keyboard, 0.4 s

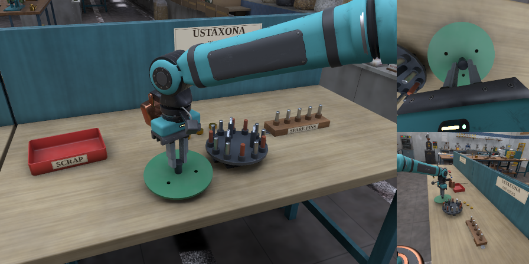R -50 424 631, 0 100 0, -77 0 -64, 23. Base. Camera 1294, 0 48 88, 100 0 0

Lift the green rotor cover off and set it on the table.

> f18 s1 x22
